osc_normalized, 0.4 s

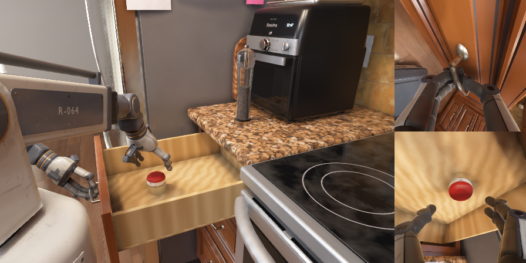R 571 -77 110, 44 0 -90, 0 100 0, 92, tips 0 -55 145, 12 54 147, -12 54 147. L 438 51 56, 21 -78 -60, 16 -58 80, 0, tips 0 2 144, 12 -2 144, -12 -3 145. Camera -44 -498 527, 84 37 -39, 39 -92 -1

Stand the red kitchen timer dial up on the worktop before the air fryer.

[0.006, 0.008, -0.228, 0.000, 0.000, 0.000, -0.31, 0.000, 0.031, 0.000, 0.000, -0.026, -0.001, 0.000, -0.026, -0.001, 0.000, 0.000, 0.000, 0.000, 0.000, 0.000, 1.00, 0.000, -0.005, -0.007, 0.000, -0.007, 0.001, 0.000, 0.000, 0.000]
